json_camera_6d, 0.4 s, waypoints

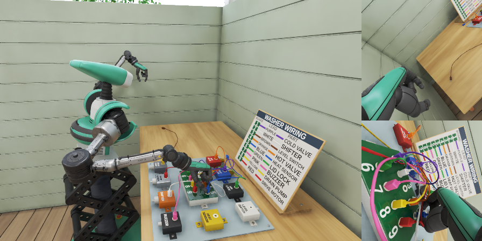R 105 278 859, 35 94 -1, 81 -30 50, 0, tips 8 36 124, 16 58 126, 7 45 63, -10 43 56, -22 42 51. L -299 -317 1630, 0 95 31, -100 0 2, 16, tips 15 -25 124, 16 -68 125, 7 -43 74, -10 -40 65, -21 -39 60. Base. Camera 594, 0 -95 -32
{"right": {"position": [0.105, 0.278, 0.859], "rotation": [-0.466, 0.189, 0.864, 0.811, -0.299, 0.503], "gripper": 0.000, "thumb": [0.008, 0.036, 0.124], "index": [0.016, 0.058, 0.126], "middle": [0.007, 0.045, 0.063], "ring": [-0.010, 0.043, 0.056], "little": [-0.022, 0.042, 0.051]}, "left": {"position": [-0.299, -0.317, 1.630], "rotation": [-0.019, 0.308, -0.951, -1.000, -0.002, 0.020], "gripper": 0.016, "thumb": [0.015, -0.025, 0.124], "index": [0.016, -0.068, 0.125], "middle": [0.007, -0.043, 0.074], "ring": [-0.010, -0.040, 0.065], "little": [-0.021, -0.039, 0.060]}, "base": [0.000, 0.000, 0.000]}

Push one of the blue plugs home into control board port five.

{"right": {"position": [0.105, 0.278, 0.859], "rotation": [-0.519, 0.033, 0.854, 0.824, -0.249, 0.509], "gripper": 0.011, "thumb": [0.016, 0.028, 0.125], "index": [0.015, 0.066, 0.126], "middle": [0.007, 0.044, 0.071], "ring": [-0.010, 0.041, 0.062], "little": [-0.021, 0.039, 0.057]}, "left": {"position": [-0.297, -0.318, 1.629], "rotation": [-0.019, 0.309, -0.951, -1.000, -0.003, 0.019], "gripper": 0.015, "thumb": [0.016, -0.026, 0.124], "index": [0.015, -0.069, 0.125], "middle": [0.006, -0.043, 0.074], "ring": [-0.010, -0.040, 0.065], "little": [-0.021, -0.039, 0.060]}, "base": [0.000, 0.000, 0.001]}
